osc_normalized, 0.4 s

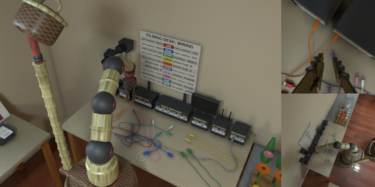R 685 261 971, 0 0 -100, 60 -80 0, 24. Base. Camera -596 -626 2271, 66 41 -63, 52 -85 -1

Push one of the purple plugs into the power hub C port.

[-0.059, -0.189, -0.033, 0.008, 0.000, 0.340, 0.64, 0.000, 0.000, 0.000]
